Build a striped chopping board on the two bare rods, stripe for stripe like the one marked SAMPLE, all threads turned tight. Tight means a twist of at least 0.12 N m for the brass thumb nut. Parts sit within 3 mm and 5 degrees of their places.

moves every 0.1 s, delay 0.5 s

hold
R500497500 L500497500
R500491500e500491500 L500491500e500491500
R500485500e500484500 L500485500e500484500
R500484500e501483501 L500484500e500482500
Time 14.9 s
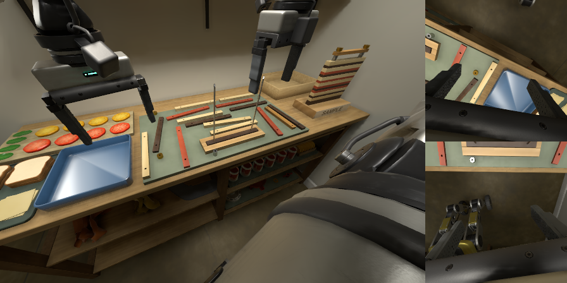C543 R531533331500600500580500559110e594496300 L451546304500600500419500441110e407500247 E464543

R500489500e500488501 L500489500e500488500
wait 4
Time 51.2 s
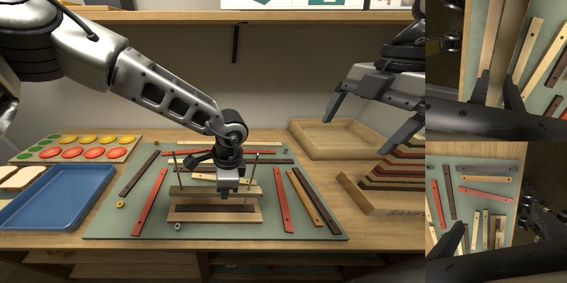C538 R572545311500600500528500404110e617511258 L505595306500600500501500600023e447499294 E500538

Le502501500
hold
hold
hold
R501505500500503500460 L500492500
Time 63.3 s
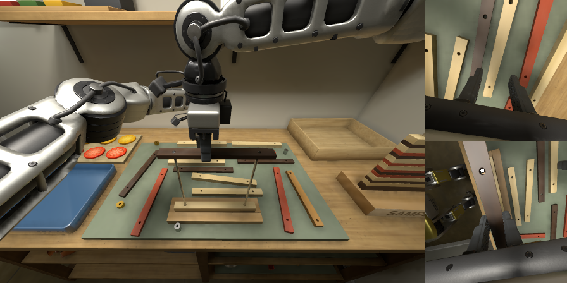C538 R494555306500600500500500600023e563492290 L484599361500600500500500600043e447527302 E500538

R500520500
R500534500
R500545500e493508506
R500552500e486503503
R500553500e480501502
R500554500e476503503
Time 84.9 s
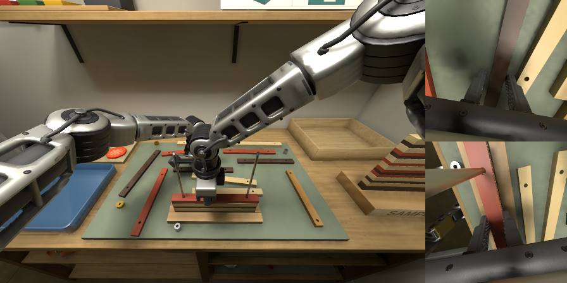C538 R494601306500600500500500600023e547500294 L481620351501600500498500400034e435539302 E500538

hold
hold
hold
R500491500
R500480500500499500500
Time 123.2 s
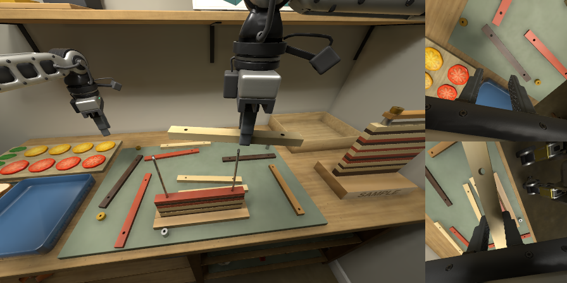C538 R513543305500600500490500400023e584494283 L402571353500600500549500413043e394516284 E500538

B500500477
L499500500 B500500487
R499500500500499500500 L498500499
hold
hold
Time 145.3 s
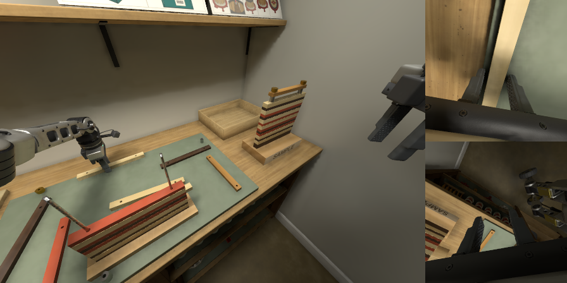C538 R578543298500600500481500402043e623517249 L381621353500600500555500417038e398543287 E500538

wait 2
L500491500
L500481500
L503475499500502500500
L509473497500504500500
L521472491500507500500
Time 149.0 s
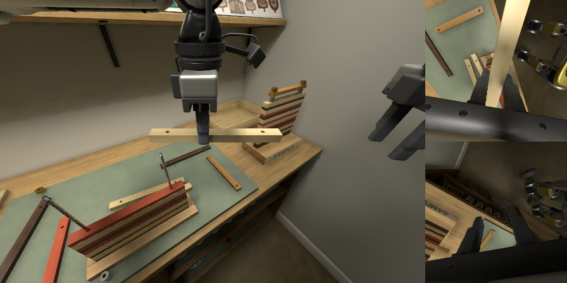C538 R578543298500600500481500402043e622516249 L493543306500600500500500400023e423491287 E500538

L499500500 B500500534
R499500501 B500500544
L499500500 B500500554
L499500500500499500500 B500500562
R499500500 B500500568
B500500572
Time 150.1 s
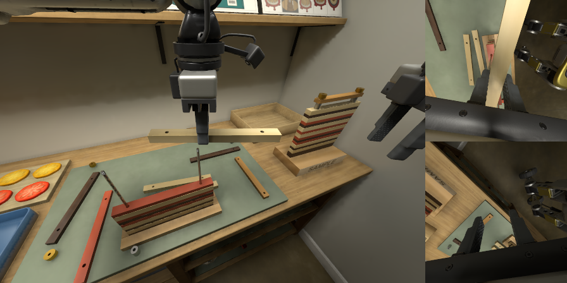C538 R577543298500600500481500402043e622516250 L492543306500600500501500400023e423491286 E500538

B500500563
B500500556
B500500547
B500500536
B500500525
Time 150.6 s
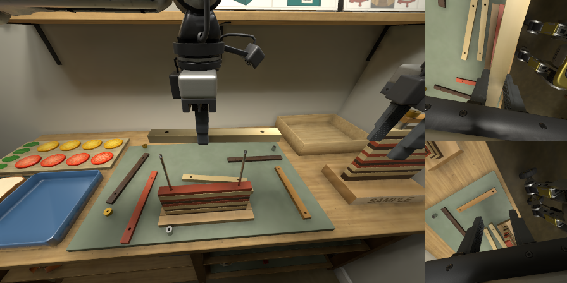C538 R577543298500600499481499402043e622516250 L493543306500600500501500400023e423491286 E500538

R501500499 B500500514
L501500500
L501500500500501500500
R501500500
hold
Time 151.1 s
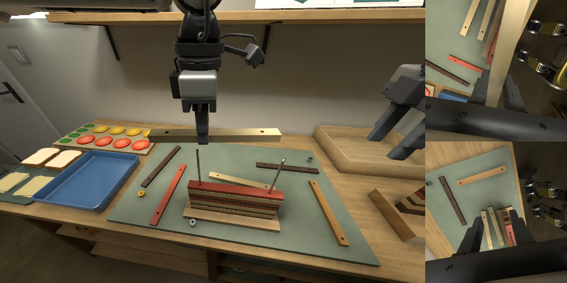C538 R577543298500600499481500402043e623516250 L493543306500600500501500400023e423491286 E500538

hold
L506501500500502500500
L513503499500504500500
L523506499500507500500
L529507499500509500500
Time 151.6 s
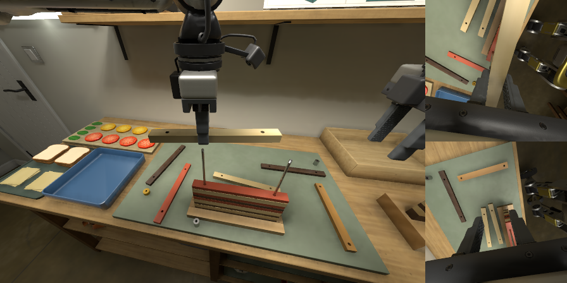C538 R577543298500600500481500402043e622516249 L493543306500600500500500400023e423491287 E500538

L529507499500509500500
L525507499500508500500
L516506499500505499500
L507506500500502499500
L502503500
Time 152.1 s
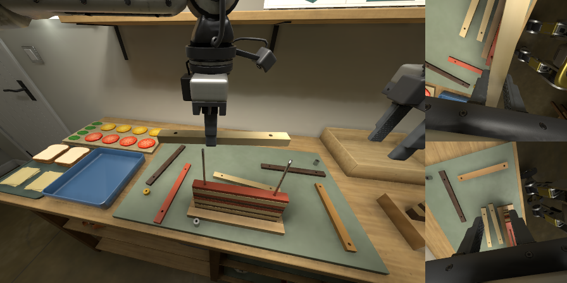C538 R578543298500600500481500402043e623517249 L500545305500600500492500400023e431493289 E500538

hold
hold
L500504500
L500508500
L500509500
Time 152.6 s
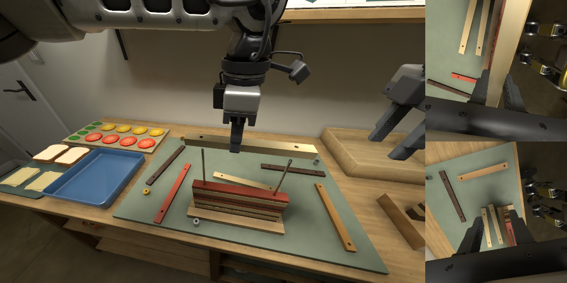C538 R578543298500600500481500402043e622516249 L509549305500600500482500402023e438494291 E500538

L500508500
L500506500
L499505501
L498505501
L498504502
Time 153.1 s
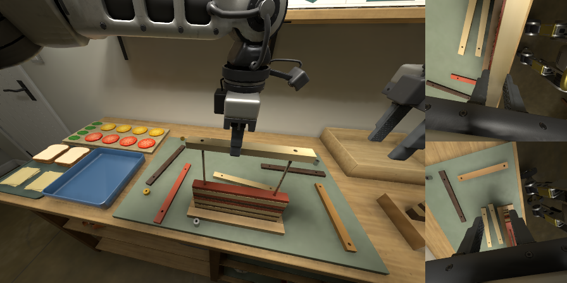C538 R578543298500600500481500402043e623517249 L509551305500600500482500402023e438495292 E500538

L500503501
L501502499
L502502498500501500500
L503503498
L502503499500500500500
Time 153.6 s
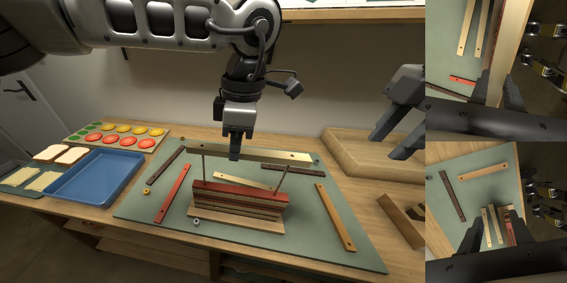C538 R578543298500600500481500402043e622517249 L509554305500600500482500402023e438497293 E500538

L499501500
L499501501
hold
hold
hold
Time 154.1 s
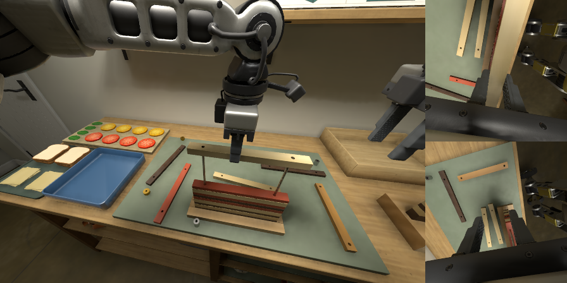C538 R578543298500600500481500402043e623517249 L510555305500600500482500402023e439497293 E500538

L500506500
L500514500
L500524500e501506503
L500532500
L500538500
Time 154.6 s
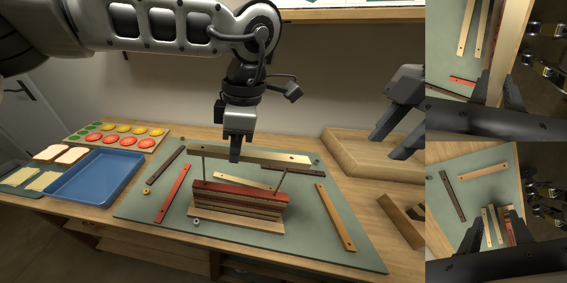C538 R578543298500600500481500402043e623517249 L509556305500600500482500402023e438497293 E500538

L500542500
L500538500
L500531499
L500522500
L500514500500500500517
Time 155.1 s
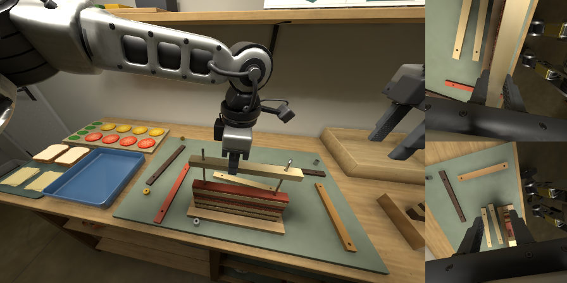C538 R578543298500600500481500402043e622516249 L509568305500600500482500402023e439500295 E500538

L500506500
hold
L500500500
L500500500
hold
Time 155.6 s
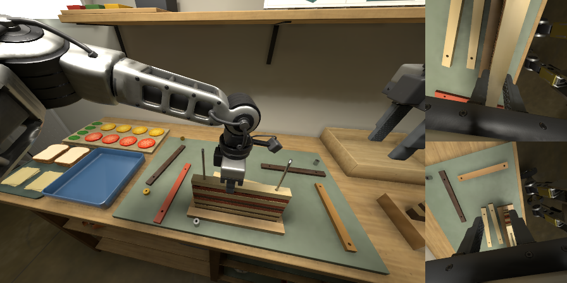C538 R578543298500600500481500402043e623516249 L509585305500600500482500402035e440509298 E500538

hold
R501506506 L500492500
R503513513 L500484500
R505523521 L500482501500497500500
R507531529 L500484503500494500500
R508536534 L499487509500489500500
R508537536 L498490514500485500500
R508538536 L496495520500483500500
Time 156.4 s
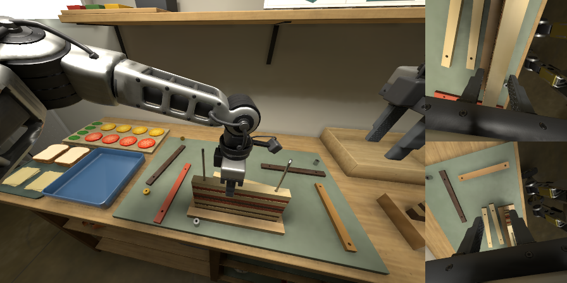C538 R578545300500600500481500402043e622517250 L509583305500600500482500402040e440509298 E500538

R508538536e492503519 L494499525500482500503e501499500
R508538536e490503521 L493503528500481500500e501501501
R508538536e488505523 L491506530500481500500e500505502
R508538537 L489510530500482500500
R508537537 L486512529500482500500
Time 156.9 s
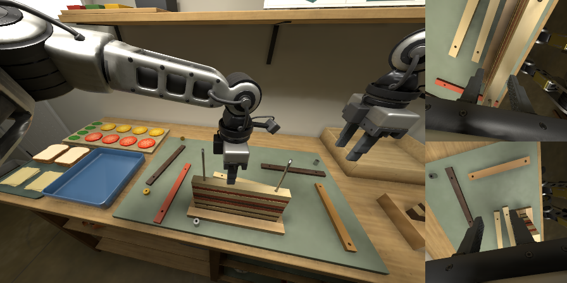C538 R582563317500600499481499402043e621520256 L509576310500600500501500400040e439506297 E500538

R507536535 L480513526500482500500
R507533532501499500500 L474514522501482500500
R505525525 L466516514501482500500
R503516517 L461517506500482500500
R501507509 L460516498500482500500
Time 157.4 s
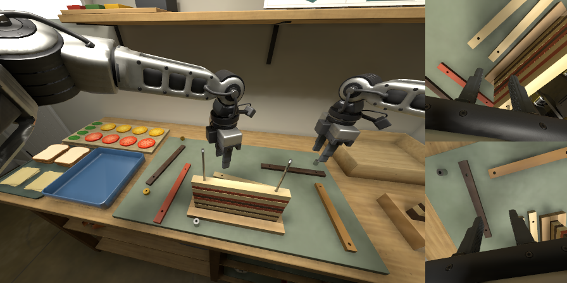C538 R587586338500600499481499402043e613524272 L503580327500600499539500408043e439509298 E500538

L462514492500482500500
L467512489500482500500
R500500500 L472511489500481500500e478495491
L474510489500481501500
L475509488500482500500
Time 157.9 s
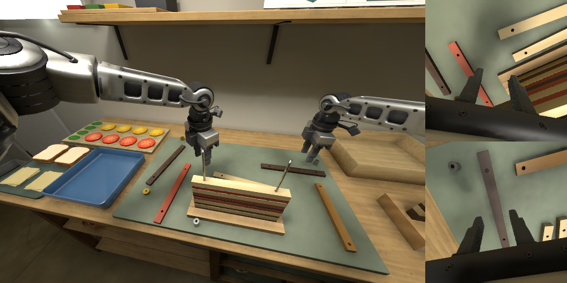C538 R589598350500600499482499402043e605529281 L484589333500600500568500427043e425512297 E500538

L476510487500483500500
L477510487500484500500
L482508489500487500500e483504492
L487505492499492500500e484509494
L493503496499496500500e490508497
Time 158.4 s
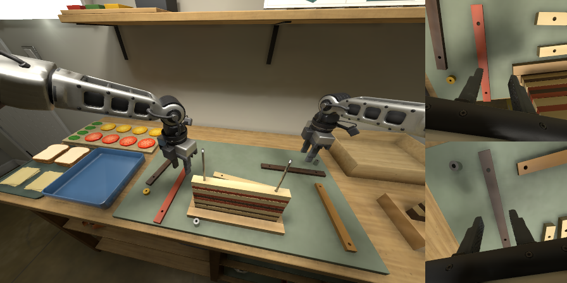C538 R589598350500600500482500402043e605529281 L470594327500600500588500452043e415510293 E500538

hold
hold
hold
hold
R499508500500500500495
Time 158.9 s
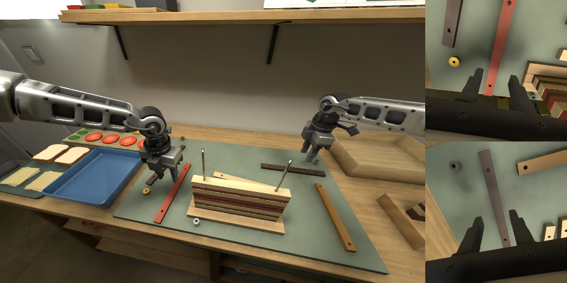C538 R589598350500600500482500402043e605529281 L460598322501600500596499474043e404512288 E500538

R499518501
R500529500
R501535499
R501534499
R500529500
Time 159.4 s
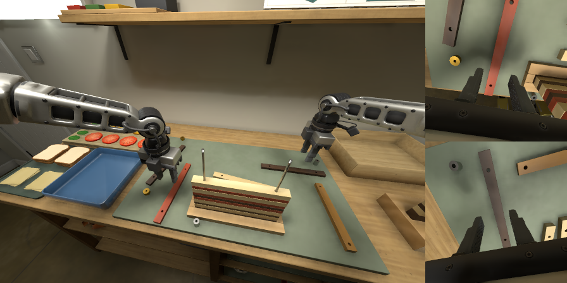C538 R589598350500600500482500402043e605529281 L459598322500600500597500474043e403513288 E500538

R500521501
R500514500
R500507500
hold
hold
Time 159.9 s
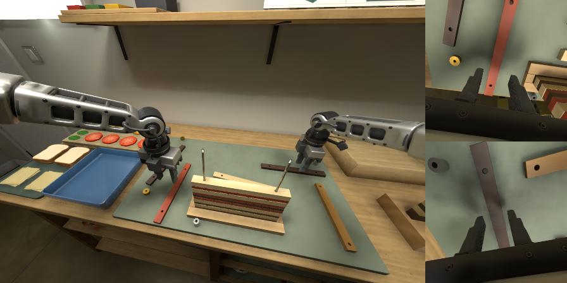C538 R589615350500600500482500402038e604536283 L459598322500600500597500474043e403513288 E500538

R500500500500500500462
hold
hold
hold
hold
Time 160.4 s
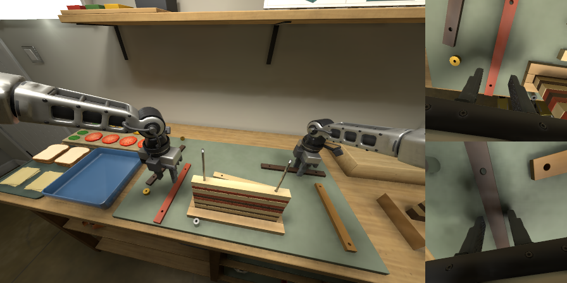C538 R589620350500600500482500402038e602539284 L460598322500600500597500474043e403512288 E500538

hold
R500491500
R499482500
R497473498
R493468495e508481494
R483465489e508478492
R473464483
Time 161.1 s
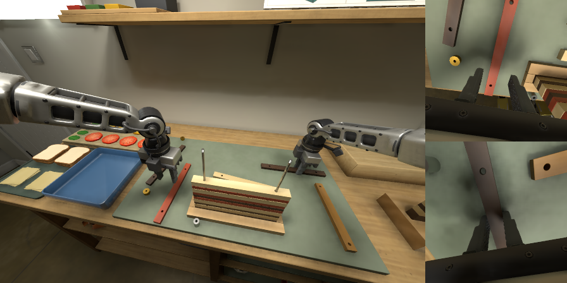C538 R589619350500600500482500402023e602539284 L459598322500600500597500474043e403512288 E500538

R468465479
R466466478
R465466478
R466464479
R467463480
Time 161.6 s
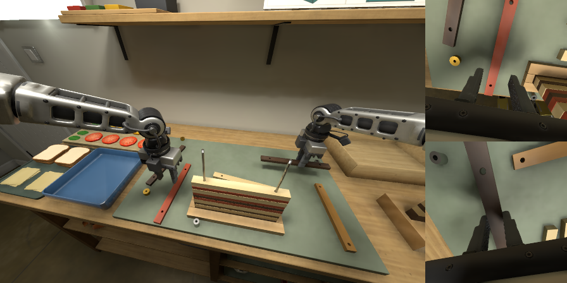C538 R584604346500600500482500402023e606532281 L459599322500600500597500474043e403513288 E500538

R467463480
R467463480e493481502
R468463480e491479502
R467463480
R466464479
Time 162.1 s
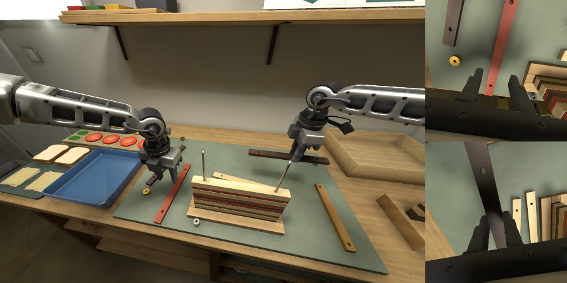C538 R563582334500600500482500402023e608521277 L459599322500600500597500474043e404513288 E500538

R466467477
R465469475
R463472473
R463476472
R466483474e481481504
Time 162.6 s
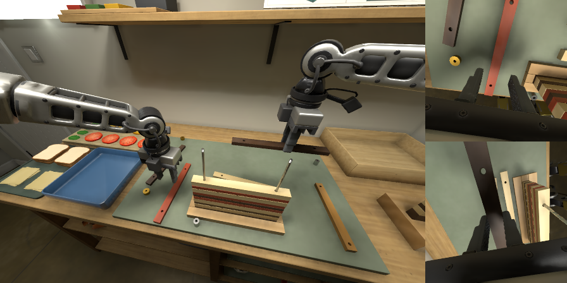C538 R547563323500600500482500402023e604512278 L459598322500600500597500474043e403512288 E500538

R471489478
R481498485
R491506493
R498506498
R500502500
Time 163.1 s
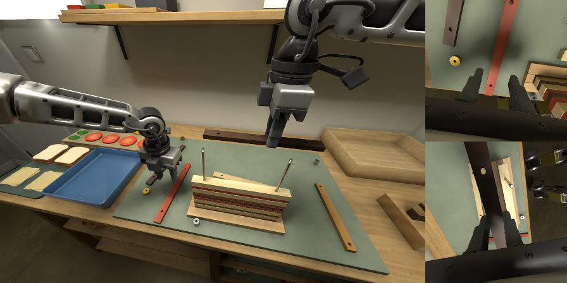C538 R528548309501600500482500402023e595502281 L460598322500600500597500474043e404512288 E500538

R500500500
hold
R500501500
R500504500
R500508500
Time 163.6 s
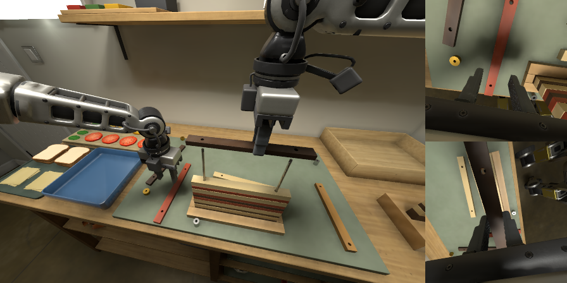C538 R521548303500600500482500402023e589498283 L460598322500600500597500474043e403512288 E500538

R500509501
R500507501
R500506500
R500506500
R499505501
R498504502
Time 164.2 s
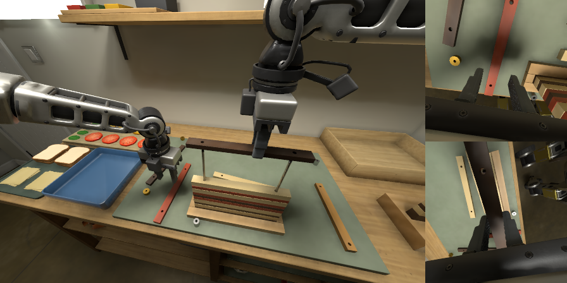C538 R520551303500600500482500402023e590499283 L460598322500600500597500474043e403512288 E500538

R500503500
R501502499
R502502498
R503502498
R502503499
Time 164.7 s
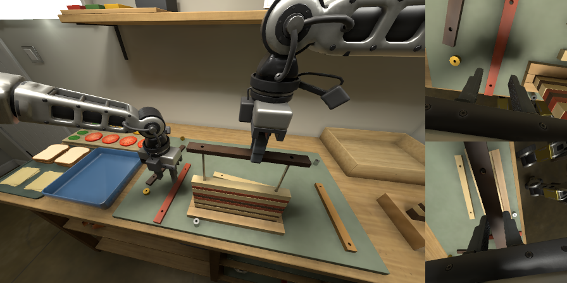C538 R520554304500600500482500402023e590500284 L459598322500600500597500474043e403512288 E500538

R500502501500499500500
hold
R499500500
hold
hold
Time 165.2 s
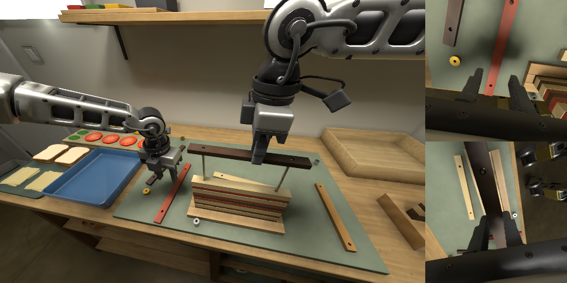C538 R521554303500600500482500402023e590501284 L459598322500600500597500474043e403512288 E500538

R500508500
R500517500
R501529500
R500539500e500513507
R500542500
R500538500
